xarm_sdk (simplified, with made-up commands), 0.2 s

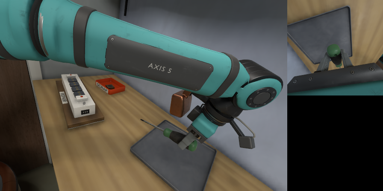R 868 -245 111, -12 23 -97, -90 -44 0, 35. Camera 584 -435 389, 43 78 -45, 90 -39 19
arm.set_servo_cartesian([868.3, -244.7, 111.2, 180.0, 15.1, -63.8])
arm.set_gripper_position(273)

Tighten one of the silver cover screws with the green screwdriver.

arm.set_servo_cartesian([799.0, -226.8, 122.2, 180.2, 10.2, -67.8])
arm.set_gripper_position(265)
